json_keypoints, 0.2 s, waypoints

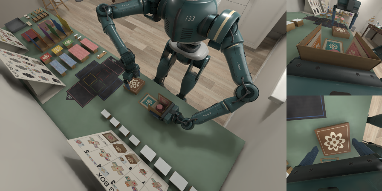R 432 -94 880, 0 1 -100, -99 -17 0, 110. L 461 133 855, 2 -98 -22, -100 -2 -1, 100. Base. Camera 753 365 1643, -32 -38 -87, -67 74 -8
{"right": {"points": [432.7, -94.4, 1000.2, 496.4, -82.7, 880.2, 368.4, -104.5, 880.3]}, "left": {"points": [459.4, 250.3, 880.6, 401.6, 132.3, 854.1, 521.4, 134.2, 855.0]}, "base": [0.0, 0.0, 0.000]}

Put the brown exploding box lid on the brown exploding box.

{"right": {"points": [432.7, -94.4, 995.2, 496.7, -84.4, 875.2, 368.1, -102.8, 875.3]}, "left": {"points": [459.5, 250.3, 879.7, 404.1, 132.3, 853.2, 519.0, 134.1, 854.0]}}
